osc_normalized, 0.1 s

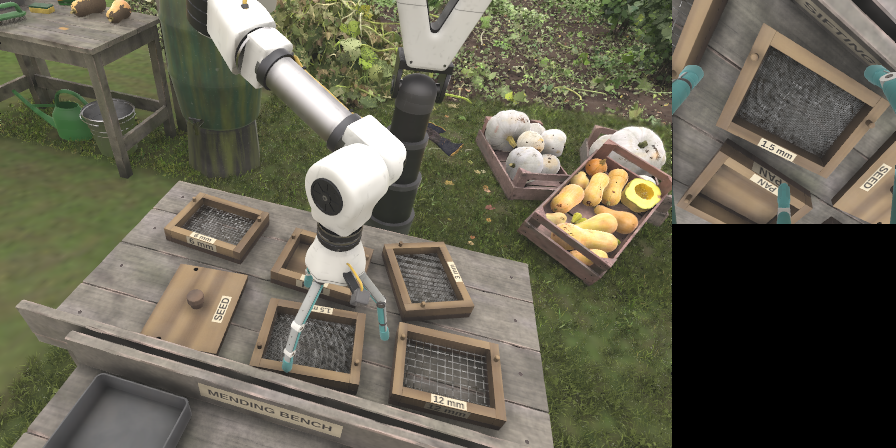R 637 -182 878, 0 1 -100, -9 -100 -1, 175, tips 0 -96 200, 83 48 200, -83 48 200. Camera 1041 -203 1460, -75 3 -66, -5 99 10

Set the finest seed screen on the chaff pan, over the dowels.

[0.002, -0.004, -0.069, 0.000, 0.000, 0.000, -1.00, 0.000, 0.000, 0.000, 0.000, 0.000, 0.000, 0.000, 0.000, 0.000]
